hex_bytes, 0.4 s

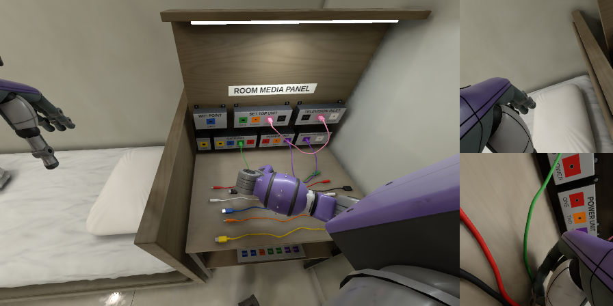R 187 575 373, 64 77 -7, 17 -6 98, 0, tips 17 43 107, 19 54 108, 7 44 68, -10 41 59. L -321 189 217, 0 100 0, 45 0 -89, 96, tips 15 12 123, 21 -106 124, 4 -106 125, -13 -107 122. Base. Head -27 46. Camera 1377, 0 72 70, 100 0 0

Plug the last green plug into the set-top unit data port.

844803737800800800FFF8008008008008008008018017DD8008037E9800800800800800800000800800800800800800800800800800800800800800800800800
